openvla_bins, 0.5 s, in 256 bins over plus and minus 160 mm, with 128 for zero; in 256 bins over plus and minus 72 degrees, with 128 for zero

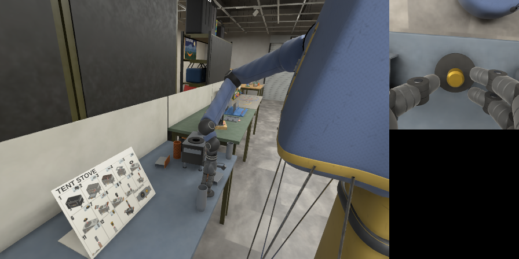R 82 324 1077, -5 94 34, -38 30 -87, 39, tips 0 -31 176, 15 30 178, -15 31 178. Base. Camera 721, 5 -94 -34

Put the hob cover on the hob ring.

127 139 132 128 128 128 68 128 123 130 128 131 129 128 131 128 128 128 128
